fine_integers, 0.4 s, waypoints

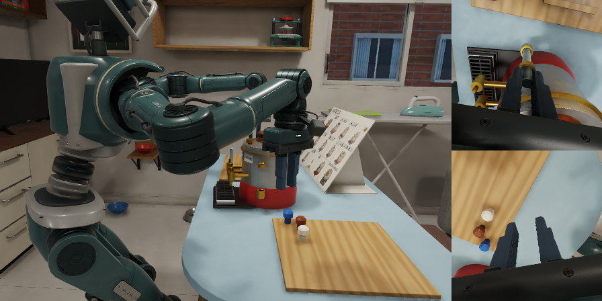R 279 -464 191, -1 -1 -100, -100 -6 1, 24. L 537 -47 177, 0 0 -100, 75 -66 0, 13. Base. Camera -229 -949 428, 56 79 -24, 82 -58 2
27884,-46393,19074,22763,-21433,66,2374,53681,-4730,17749,28654,12867,-17,1284,0,0,0

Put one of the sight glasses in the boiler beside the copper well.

27883,-46398,19073,22763,-21432,64,2374,53689,-4729,16895,28641,12830,-5,2784,9,9,-3
